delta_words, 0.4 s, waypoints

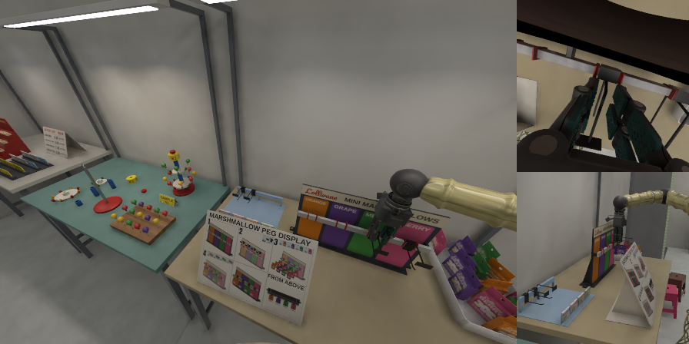R 437 534 398, 0 100 -1, 92 0 -38, 24. Base. Camera 761, 0 55 84, 100 0 0

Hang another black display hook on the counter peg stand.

R left 6 up 23 away 2 tipaway 0 open 1 B500500500
